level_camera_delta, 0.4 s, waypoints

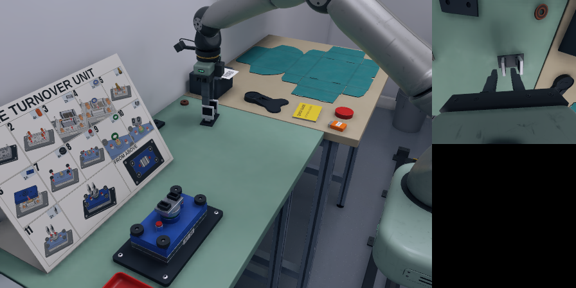R -17 522 1053, 0 100 -1, 30 1 95, 29. Base. Camera 1467, 1 54 84, 100 -1 0

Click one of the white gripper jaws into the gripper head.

R499534499500499500500 B500500500
